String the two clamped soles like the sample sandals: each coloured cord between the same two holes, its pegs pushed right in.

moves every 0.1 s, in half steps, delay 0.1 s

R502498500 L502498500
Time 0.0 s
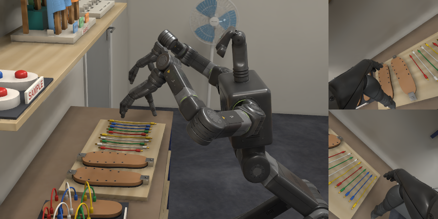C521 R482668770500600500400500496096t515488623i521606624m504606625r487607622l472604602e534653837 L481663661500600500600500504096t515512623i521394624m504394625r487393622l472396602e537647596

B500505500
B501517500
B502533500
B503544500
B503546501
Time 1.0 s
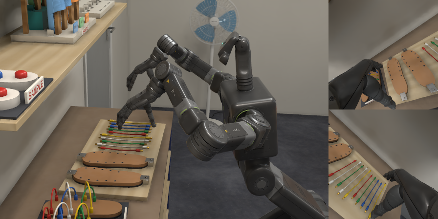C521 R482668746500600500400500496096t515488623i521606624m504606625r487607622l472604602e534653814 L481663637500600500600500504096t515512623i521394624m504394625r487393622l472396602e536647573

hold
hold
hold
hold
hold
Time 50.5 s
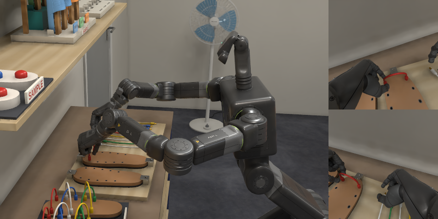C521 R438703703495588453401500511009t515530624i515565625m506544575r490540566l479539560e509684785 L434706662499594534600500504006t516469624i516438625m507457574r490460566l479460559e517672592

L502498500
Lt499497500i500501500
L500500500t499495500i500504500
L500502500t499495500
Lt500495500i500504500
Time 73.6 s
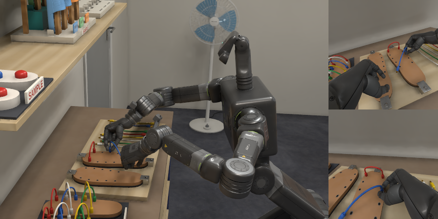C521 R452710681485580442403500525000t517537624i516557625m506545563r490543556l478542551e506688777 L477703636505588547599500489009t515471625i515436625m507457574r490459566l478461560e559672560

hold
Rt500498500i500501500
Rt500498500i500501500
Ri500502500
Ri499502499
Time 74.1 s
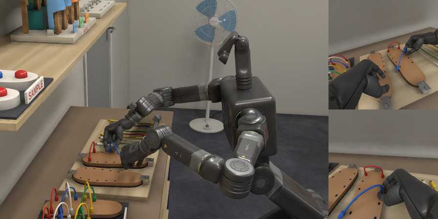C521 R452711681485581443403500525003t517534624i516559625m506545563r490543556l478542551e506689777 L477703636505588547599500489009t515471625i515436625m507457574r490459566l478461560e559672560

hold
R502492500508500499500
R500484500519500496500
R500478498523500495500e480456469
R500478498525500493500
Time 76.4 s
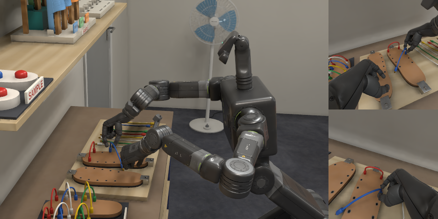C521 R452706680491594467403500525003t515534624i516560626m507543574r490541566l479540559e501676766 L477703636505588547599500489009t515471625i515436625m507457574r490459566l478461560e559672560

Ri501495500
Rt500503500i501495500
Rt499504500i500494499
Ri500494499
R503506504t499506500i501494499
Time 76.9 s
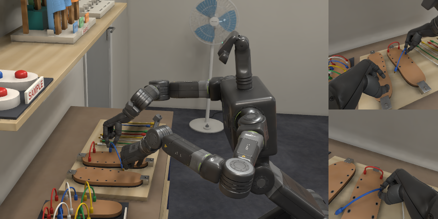C521 R452706681491594467403500525000t516537625i516554626m507543574r490541566l479540559e501676766 L477703636505588547599500489009t515471625i515436625m507457574r490459566l478461560e559672560

R503516506t499507499i500498499
R503522506t500508497i501492497
R501528506t500510496i502488496m500500498r500500498l500500499
R499530504t500509497m500500497l500500498
R497532504r500500497
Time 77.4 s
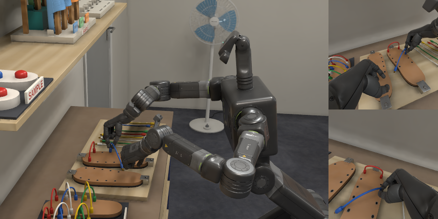C521 R452707681490594466403499525000t516538625i516554626m507544574r490541566l479540559e501678767 L478703636505588547599500489009t515471625i515436625m507457574r490459566l478461560e559672560

R499532506m500500498l500500498
R503530508
R507524507
R509524505
R510524503
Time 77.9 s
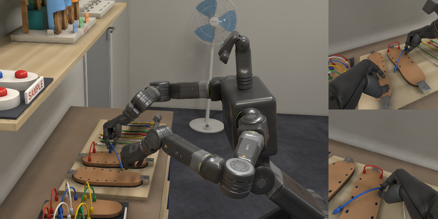C521 R452708681490593466403499525000t516538625i517553626m507544570r491541563l479540557e501678767 L477703636505588547599500489009t515471625i515436625m507457574r490459566l478461560e559672560

R508524501
R506524499
R504524499
R504524501
R502522502
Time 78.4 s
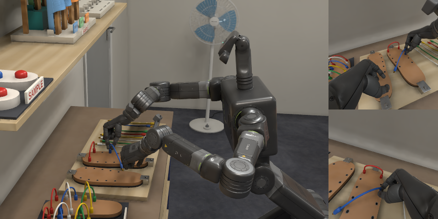C521 R452708681490594466403499525000t516538625i517553626m507544570r491541563l479540557e501678767 L477703636505588547599500489009t515471625i515436625m507457574r490459566l478461560e559672560

R502512502
R504504501
R504502501
hold
hold
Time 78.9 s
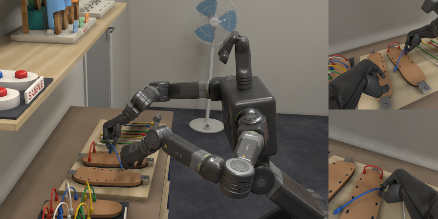C521 R452708681491594467403500525000t516538625i517553626m507544570r491541563l479540557e501678766 L477703636505588547599500489009t515471625i515436625m507457574r490459566l478461560e559672560

hold
Rt500505498i501494498m500500501
Rt499497499i499503499m500500502r499500502l500500502
Rt499492499i498510499m500500504l500499502
Rt499491500i498511499l500500502
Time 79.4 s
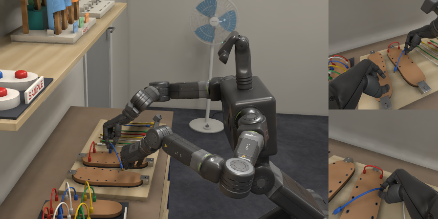C521 R452708681491594467403500525000t516538625i517554626m507544571r490541563l479540557e501678766 L477703636505588547599500489009t515471625i515436625m507457574r490459566l478461560e559672560

Ri499510499r500500502
Rt500497500i500504500
hold
Ri500499501
hold
hold
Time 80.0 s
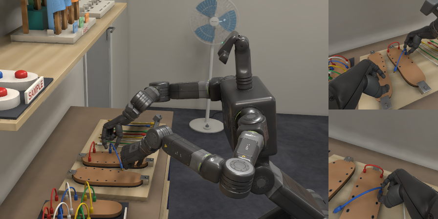C521 R452709681491594467403500525010t515529624i515565626m507544574r490540566l478540559e501678766 L477703636505588547599500489009t515471625i515436625m507457574r490459566l478461560e559672559

hold
R503478506e498484502
R501460510e497474506
R491452521498498502500
R477464533496496499500
R455482550492492501500
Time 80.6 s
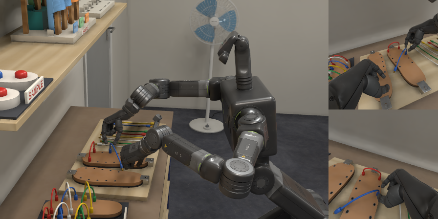C521 R451703683491594467403500524010t515529624i515564626m507544574r490540566l478540559e501674768 L477703636505588547599500489009t515471625i515436625m507457574r490459566l478461560e559672560

R437500560488490502500
R426512569488488502500
R428512567488488502500 L501498504498500500500
R438512558490488503500e514510532 L497498508490498497500
R451508546490492503500 L494498515483496494500
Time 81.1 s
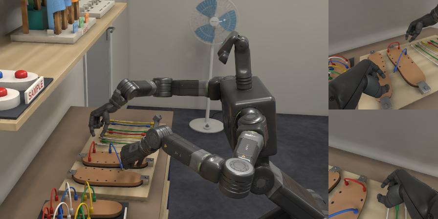C521 R435702698494590458401500515010t515529624i515564626m507544574r490540566l478540559e505678780 L477703636505588546599500489009t515471625i515436625m507457574r490459566l478461560e559672560

R470504528494496501500 L489496523473494490500e438488524
L486496526467492490500
R502496502 L486494528465490489500
L488498527465490489500
L486496526465492489500
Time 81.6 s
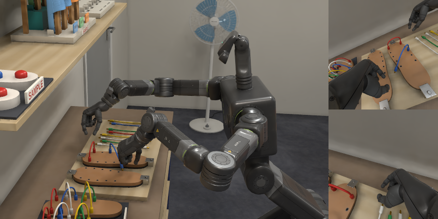C521 R428704704495588453401500511010t515529624i515564626m507544574r490540566l478540559e507678783 L474703640511596525599490497009t515471625i515436625m507457574r490459566l478461560e543669567

L484496528465492487500
L484500532465490487500
L481506536465490489500
L476514543465492489500
L473518547467492490500e431480592
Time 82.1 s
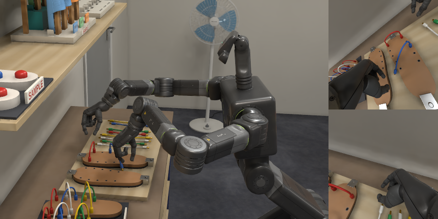C521 R429704704495588454401500511010t515529624i515564626m507544574r490540566l478540559e507678783 L470704647520598496598481510009t515471625i515436625m507457574r490459566l478461560e523664583

L474520545471492490500
L479516537475494493500
L489508523
hold
L502498498500500500500
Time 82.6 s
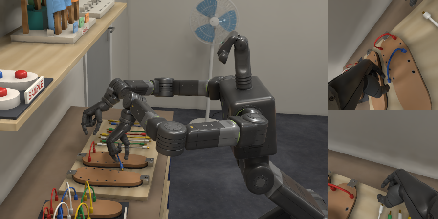C521 R428704704495588453401500511010t515529624i515564626m507544574r490540566l478540559e507678783 L464708656528592474595477520009t515471625i515436625m507457574r490459566l478461560e511661603

hold
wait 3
R502498498
hold
R502498498
hold
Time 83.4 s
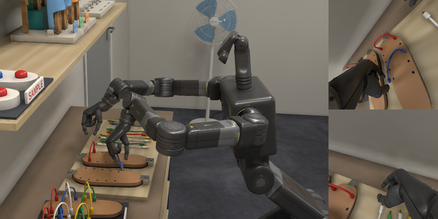C521 R429704704495588453401500511010t515529624i515564626m507544574r490540566l478540559e507678783 L464708656528592474595477520009t515471625i515436625m507457574r490459566l478461560e511661603

hold
L502512498
L503524496
L503532494
L503528496
L504518497
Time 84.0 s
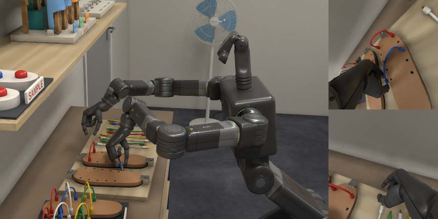C521 R429704704495588453401500511010t515529624i515564626m507544574r490540566l478540559e507678783 L464714655528592474595477520009t515471625i515436625m507457574r490459566l478461560e511663602

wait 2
L502498502t502500500
Lt502497500i500502500
Lt501495500i500505500
hold
Lt501494500i500505500
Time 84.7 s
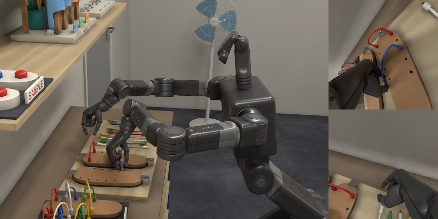C521 R429704704495588453401500511010t515529624i515564626m507544574r490540566l478540559e507678783 L465715655528592474595477520005t514468625i515438626m507457574r490459566l478461560e511665602

Lt502495500i501505500
Lt502495500i501505500
Lt502496499i501504499
Lt502490496i501509496m500500498r500500498l501499498
Lt503488495i502511495m500500497r500500497
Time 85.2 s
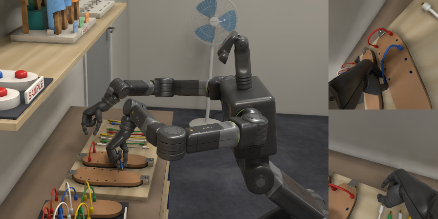C521 R429704704495588453401500511010t515529624i515564626m507544574r490540566l478540559e507678783 L465715655528592474595477520001t513465625i516442626m507457574r490459566l478461560e511665602

Lt503492498i501506498m500500497l501499497
Lm500500497r500500497
Lt502493498m500500497r500500497l500500498
Lm500500497l500500498
Lm500500497r499500497l500500498
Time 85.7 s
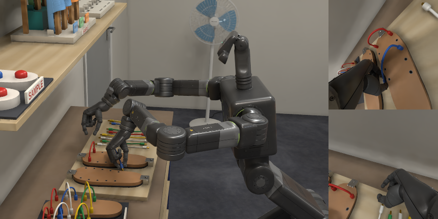C521 R429704704495588453401500511010t515529624i515564626m507544574r490540566l478540559e507678783 L465715655528592474595477520000t513465624i516442626m507456569r491459561l479460556e511665602

L500494500
L496480499508500503500m500500497r500499498l500499498
L492462501515500506500
L488450498521502509500
L484448500525502511500m500499499r499499499l500499499e516486472
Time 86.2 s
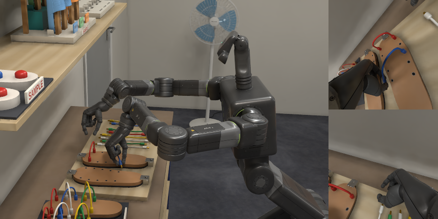C521 R429704704495588453401500511010t515529624i515564626m507544574r490540566l478540559e507678783 L463710656526595481596478518001t514465624i516442626m507456565r490459559l479459553e512664600

L480460499528502514500
L476476501530502514500
L474490500533504512500
L469496502534504515500
L469498502534502515500
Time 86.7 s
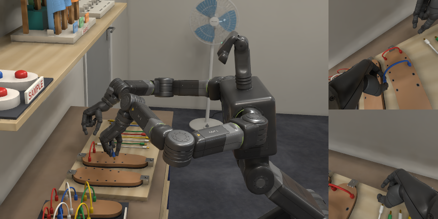C521 R429704704495588453401500511010t515529624i515564626m507544574r490540566l478540559e507678783 L456704657515599507598485511001t514465624i516442626m507455564r490458558l478458552e517664592

L471500502534502515500
L472500500534504515500
L472500500534504515500
L471504502530502514500
L471510502528502514500e516528488
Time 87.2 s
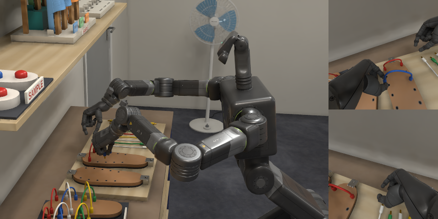C521 R429704704495588453401500511010t515529624i515564626m507544574r490540566l478540559e507678783 L448704659503593536600494505001t514465624i516442626m507455564r490458558l478458552e522673584

L473512504525502511500
L479514503519500509500
R502498500 L490510501
hold
hold
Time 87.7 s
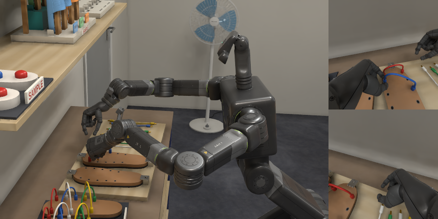C521 R429704704495588454401500511010t515529624i515564626m507544574r490540566l478540559e507678783 L442707660497586551600501503001t514465624i516442626m507455564r490458558l478458552e525679582

L504496503500500500500
L502498502502500500500
L500502500508500499500
L498506498512500500500
L498502500510500499500
L500500500
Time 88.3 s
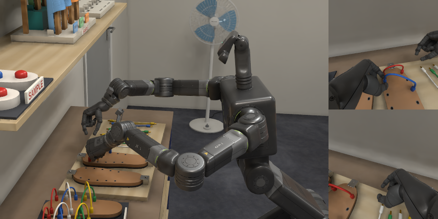C521 R429703704495588453401500511010t515529624i515564626m507544574r490540566l478540559e507678783 L442708660498584555600500503001t514465624i516442626m507455564r490458558l478458552e526680582

L502502502
L504508503
L502510502
L502508500
L502504500
